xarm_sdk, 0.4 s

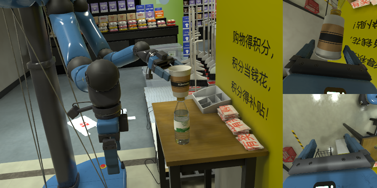R 287 -800 213, 0 0 -100, 0 100 0, 94. L 530 -404 303, 55 -76 -34, 81 59 0, 94. Camera 359 -1382 596, 2 94 -35, 99 -6 -9
right.set_servo_cartesian([287.5, -800.4, 213.1, 180.0, 0.0, 180.0])
right.set_gripper_position(850)
left.set_servo_cartesian([529.8, -403.5, 303.3, -179.9, 70.2, 126.1])
left.set_gripper_position(850)

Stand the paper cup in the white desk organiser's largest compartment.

right.set_servo_cartesian([287.3, -800.1, 213.4, 180.0, 0.0, 180.0])
left.set_servo_cartesian([539.4, -416.2, 297.8, -179.9, 70.2, 126.1])
